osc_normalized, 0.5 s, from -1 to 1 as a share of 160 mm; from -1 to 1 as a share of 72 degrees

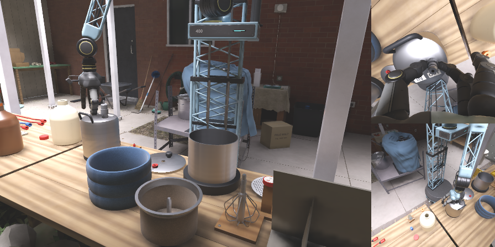R 541 -465 229, 0 0 -100, -68 -73 0, 23, tips 0 -25 175, 30 97 175, 0 21 177, -30 98 175. Camera 1492 297 507, -91 -29 -29, -31 95 1

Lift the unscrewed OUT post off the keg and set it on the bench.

[-0.002, 0.002, 0.009, -0.001, 0.000, 0.036, 0.89, 0.000, -0.007, 0.001, 0.000, -0.006, 0.004, 0.000, 0.009, -0.002, 0.000, -0.007, 0.000]
